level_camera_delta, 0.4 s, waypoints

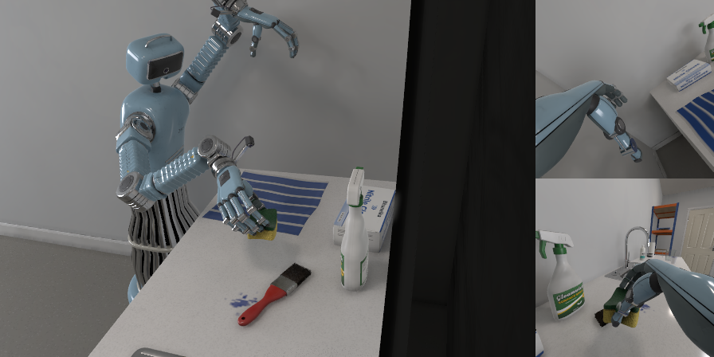R -64 623 928, 63 75 -18, -5 -20 -98, 68, tips 16 43 128, 25 125 127, 6 129 127, -11 132 122, -28 125 106. L -15 375 1489, 0 100 0, -95 0 32, 108, tips 16 -23 126, 25 -155 127, 6 -155 127, -11 -156 122, -28 -156 103. Camera 758, -4 49 87, 100 8 0

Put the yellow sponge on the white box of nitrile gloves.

R589487544499478499498t499501500i500501500m500498500r500498500l500500500 L500500500500500500500
